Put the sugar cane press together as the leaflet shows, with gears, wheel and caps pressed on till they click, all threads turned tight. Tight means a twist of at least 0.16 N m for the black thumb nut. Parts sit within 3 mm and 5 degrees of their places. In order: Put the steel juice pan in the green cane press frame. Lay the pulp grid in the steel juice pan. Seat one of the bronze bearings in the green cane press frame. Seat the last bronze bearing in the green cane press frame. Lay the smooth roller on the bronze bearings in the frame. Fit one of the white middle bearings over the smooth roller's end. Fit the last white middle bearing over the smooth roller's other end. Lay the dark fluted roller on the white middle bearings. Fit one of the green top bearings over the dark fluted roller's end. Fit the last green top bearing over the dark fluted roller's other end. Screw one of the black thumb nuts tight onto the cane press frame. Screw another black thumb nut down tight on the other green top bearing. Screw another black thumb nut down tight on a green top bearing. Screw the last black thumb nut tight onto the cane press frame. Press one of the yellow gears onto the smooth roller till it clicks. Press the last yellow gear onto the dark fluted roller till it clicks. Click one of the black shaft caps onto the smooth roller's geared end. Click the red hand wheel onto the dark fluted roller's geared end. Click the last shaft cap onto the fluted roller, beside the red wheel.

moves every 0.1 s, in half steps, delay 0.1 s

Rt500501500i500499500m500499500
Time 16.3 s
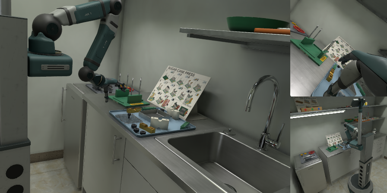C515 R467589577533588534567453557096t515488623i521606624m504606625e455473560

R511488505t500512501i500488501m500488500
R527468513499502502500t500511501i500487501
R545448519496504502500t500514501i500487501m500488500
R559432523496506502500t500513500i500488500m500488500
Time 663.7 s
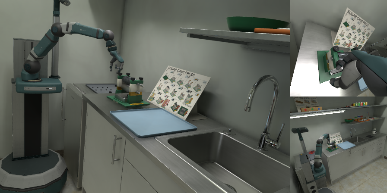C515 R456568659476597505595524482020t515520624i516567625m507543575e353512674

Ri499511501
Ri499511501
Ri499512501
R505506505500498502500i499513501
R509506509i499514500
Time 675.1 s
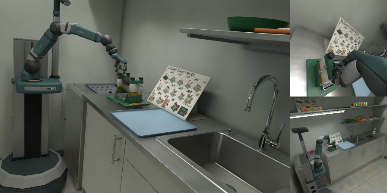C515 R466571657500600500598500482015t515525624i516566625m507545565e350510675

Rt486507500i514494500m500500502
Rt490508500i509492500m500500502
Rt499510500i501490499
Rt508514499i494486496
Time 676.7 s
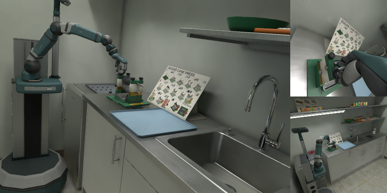C515 R466571658500600500598500482006t502531623i522560625m507544569e350510675

Rt507494501
Rt501498501i504503500
Rt493502500i507498500
Rt490505500i509495500
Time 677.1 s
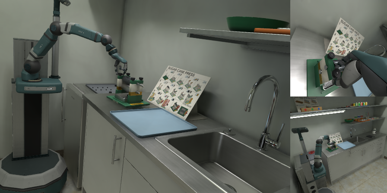C515 R466571657500600500598500482016t508525624i521566626m507544569e350510675

Rt491507500i508494500
Rt498508500i503492499
Rt507512499i496488497
Rt513515498i492484495
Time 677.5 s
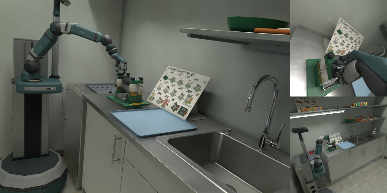C515 R466571657500600500598500481006t498531625i531560625m507544569e350510675

Rt514510499i492487496
hold
Rt513509499
Ri494488495
Rt514510498
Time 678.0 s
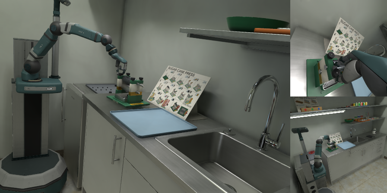C515 R466571657500600500598500482002t502533624i527558626m507544569e350510675

Ri494488494
Rt515511497
Ri494488494
Ri495488495
Rt512514497i496487495
Rt509507499i498493497
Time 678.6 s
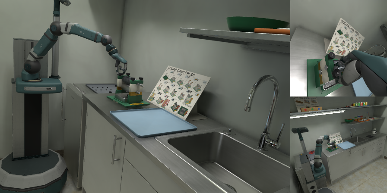C515 R466571658500600500598500482004t501532623i523559625m507544569e350510675

Rt505497501i501503500
Rt504493501i502506500
Rt506493501i500506500
Rt506495500i496505500
Rt508496500i493504500
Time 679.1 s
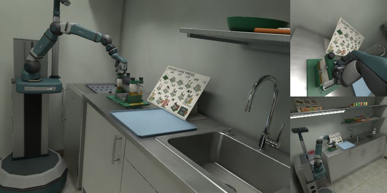C515 R466571657500600500598500482012t505527624i524564625m507544569e350510675

Rt508498500i492502500
Rt499500500i501500500
Rt502501500i498501500m500500504
Rt503501500i498502500m499500505
